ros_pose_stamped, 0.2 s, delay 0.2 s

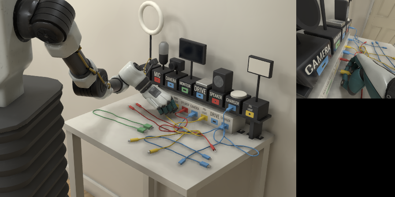R 543 -398 10, 37 -31 -87, -57 -82 5, 0, tips 18 34 106, 19 54 109, 7 45 63, -10 43 56, -22 42 51. Base. Camera -1090 -732 809, 88 23 -41, 26 -97 1
pose: {position: {x: 0.5434, y: -0.3981, z: 0.0099}, orientation: {x: 0.926, y: -0.281, z: 0.231, w: 0.098}}
gripper: {position: 0.0004}
thumb: {thumb_x: 0.0177, thumb_y: 0.0343, thumb_z: 0.1058}
index: {index_x: 0.0187, index_y: 0.0544, index_z: 0.1085}
middle: {middle_x: 0.0068, middle_y: 0.0451, middle_z: 0.0630}
ring: {ring_x: -0.0101, ring_y: 0.0430, ring_z: 0.0560}
little: {little_x: -0.0218, little_y: 0.0417, little_z: 0.0509}
base: {forward: 0.0000, left: 0.0000, turn_left: 0.000}

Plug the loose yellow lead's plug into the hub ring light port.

pose: {position: {x: 0.5479, y: -0.4028, z: 0.0099}, orientation: {x: 0.922, y: -0.297, z: 0.220, w: 0.110}}
gripper: {position: 0.0000}
thumb: {thumb_x: 0.0189, thumb_y: 0.0462, thumb_z: 0.0990}
index: {index_x: 0.0220, index_y: 0.0390, index_z: 0.0987}
middle: {middle_x: 0.0068, middle_y: 0.0452, middle_z: 0.0631}
ring: {ring_x: -0.0102, ring_y: 0.0433, ring_z: 0.0558}
little: {little_x: -0.0209, little_y: 0.0409, little_z: 0.0507}
